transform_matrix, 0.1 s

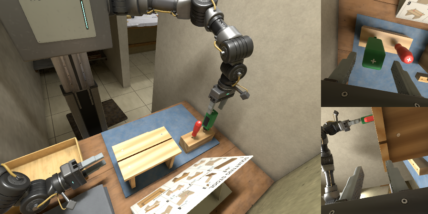R 518 -67 169, -3 100 0, 0 0 -100, 42. L 612 461 261, 2 0 -100, -9 -100 0, 66. Base. Camera 850 -86 723, -56 48 -68, 58 81 9
right matrix: 0.999 0.005 -0.035 0.518 0.035 0.001 0.999 -0.067 0.005 -1.000 0.001 0.169; gripper: 0.042
left matrix: 0.995 -0.095 0.019 0.612 -0.095 -0.995 -0.004 0.461 0.019 0.002 -1.000 0.261; gripper: 0.066
base: 0.000 0.000 0.000

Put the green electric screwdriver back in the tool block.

done
